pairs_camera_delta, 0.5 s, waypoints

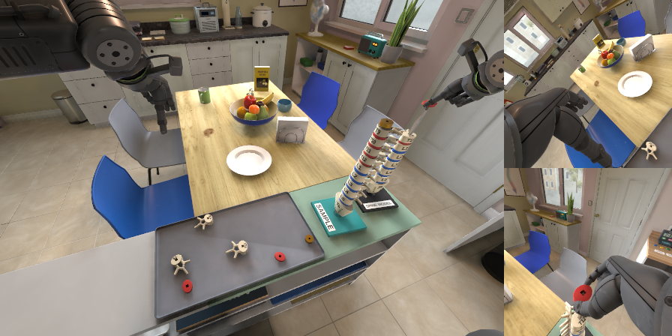R 490 -181 540, -30 28 91, 83 -39 39, 19, tips 13 16 104, 12 59 105, 5 37 57, -9 35 51, -18 34 46. L -189 -113 445, 0 72 69, 14 69 -71, 81, tips 13 10 103, 18 -89 104, 3 -90 105, -11 -90 102, -24 -88 86. Base. Head -8 44. Camera 663, 0 -72 -70

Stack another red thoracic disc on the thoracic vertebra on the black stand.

R: position x=+0 y=+28 z=+27 rotation rx=-0.2 ry=-0.1 rz=+0.0 grip=-15 thumb thumb_x=+0 thumb_y=+5 thumb_z=-1 index index_x=+1 index_y=-5 index_z=-1 middle middle_x=+0 middle_y=+0 middle_z=+0 ring ring_x=+0 ring_y=-1 ring_z=+0 little little_x=+0 little_y=+0 little_z=+0 | L: position x=+0 y=+0 z=+0 rotation rx=+0.0 ry=+0.1 rz=-0.1 | base forward=+0 left=+0 turn_left=+0.0 | head pan=-0.1 tilt=+0.0
